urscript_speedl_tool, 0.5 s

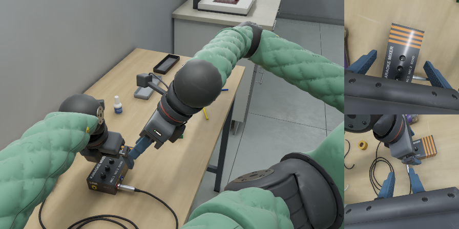R -74 436 445, -58 81 4, 25 14 96, 33. L -166 547 511, 9 95 30, 97 -1 -26, 110. Camera 605, 0 61 79, 100 0 0

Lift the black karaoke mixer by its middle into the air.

speedl(in_tool([0.000, 0.000, 0.000, 0.00, 0.00, 0.00]), a=5) # right
rq_move(179) # right
speedl(in_tool([-0.002, 0.001, 0.062, -0.02, -0.04, 0.00]), a=5) # left
rq_move(0) # left
